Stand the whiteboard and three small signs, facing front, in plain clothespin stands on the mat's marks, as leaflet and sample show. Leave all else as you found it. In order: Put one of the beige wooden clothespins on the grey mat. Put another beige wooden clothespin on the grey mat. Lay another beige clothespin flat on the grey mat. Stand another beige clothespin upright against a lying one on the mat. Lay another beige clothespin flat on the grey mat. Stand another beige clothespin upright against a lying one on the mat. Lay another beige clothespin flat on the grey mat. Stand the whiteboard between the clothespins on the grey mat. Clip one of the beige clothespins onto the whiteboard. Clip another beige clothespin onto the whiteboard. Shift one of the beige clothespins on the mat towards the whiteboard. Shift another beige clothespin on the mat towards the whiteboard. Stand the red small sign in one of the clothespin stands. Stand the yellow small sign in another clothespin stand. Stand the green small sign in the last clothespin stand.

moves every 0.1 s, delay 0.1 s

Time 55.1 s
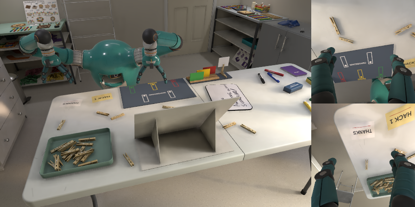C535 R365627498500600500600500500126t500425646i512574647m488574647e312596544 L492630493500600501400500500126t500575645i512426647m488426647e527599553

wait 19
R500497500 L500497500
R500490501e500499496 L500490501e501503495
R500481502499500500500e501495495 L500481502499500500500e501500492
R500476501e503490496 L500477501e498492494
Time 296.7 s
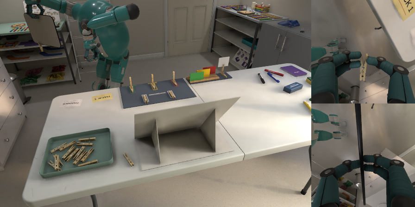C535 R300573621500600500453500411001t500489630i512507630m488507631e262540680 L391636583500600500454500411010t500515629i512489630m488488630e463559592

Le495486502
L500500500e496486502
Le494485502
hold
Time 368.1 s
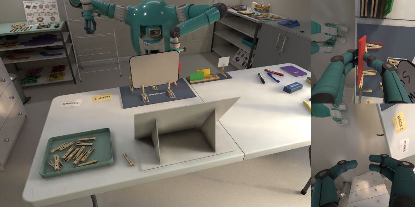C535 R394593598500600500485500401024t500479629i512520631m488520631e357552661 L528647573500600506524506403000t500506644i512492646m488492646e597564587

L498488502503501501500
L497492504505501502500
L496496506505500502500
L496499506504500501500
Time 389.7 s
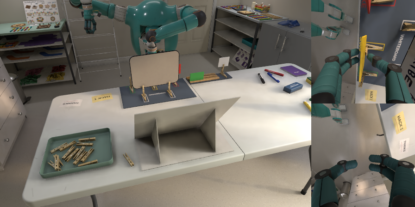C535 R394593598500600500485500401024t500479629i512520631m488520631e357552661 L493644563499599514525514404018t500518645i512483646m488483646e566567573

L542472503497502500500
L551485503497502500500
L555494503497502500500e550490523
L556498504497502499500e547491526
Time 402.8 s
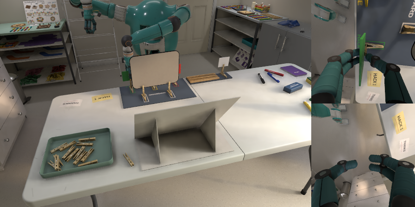C535 R394593598500600500485500401024t500479629i512520631m488520631e357552661 L454652554495599510523510403015t500517645i512485646m488485646e525578575

Li500498501
Lm500499500
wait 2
L500484500
L502466501
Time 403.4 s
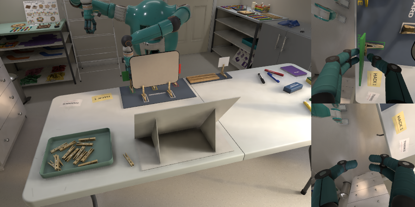C535 R394593598500600500485500401024t500479629i512520631m488520631e357552661 L454649554495599510523510403018t500518645i512483647m488483646e525576575

L510454505
L520451511
L528459516
L532472518
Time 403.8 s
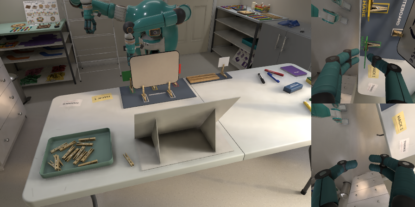C535 R394593598500600500485500401024t500479629i512520631m488520631e357552661 L462630559495599509523510403018t500518645i512483647m488483646e536564574

L527482515
L518488510
L508495505
L502499501
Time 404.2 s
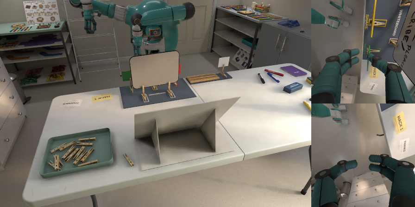C535 R394593598500600500485500401024t500479629i512520631m488520631e357552661 L470624563495599509523510403018t500518645i512483647m488483646e545559573

hold
hold
hold
hold
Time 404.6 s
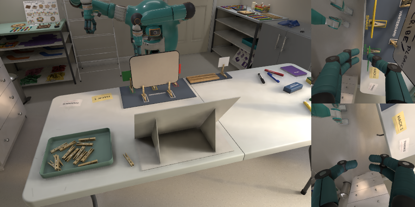C535 R394593598500600500485500401024t500479629i512520631m488520631e357552661 L470624563495599510523510403018t500518645i512483647m488483646e546559573

hold
hold
hold
hold
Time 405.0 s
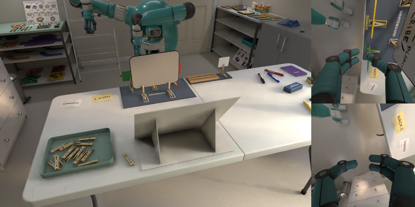C535 R394593598500600500485500401024t500479629i512520631m488520631e357552661 L470624563495599510523510403018t500518645i512483647m488483646e546559573

hold
hold
hold
hold
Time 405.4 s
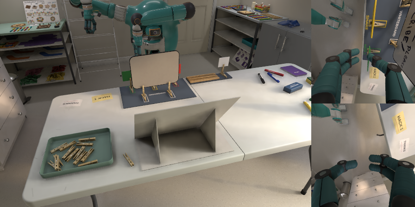C535 R394593598500600500485500401024t500479629i512520631m488520631e357552661 L470624563495599510523510403018t500518645i512483647m488483646e546559573

done
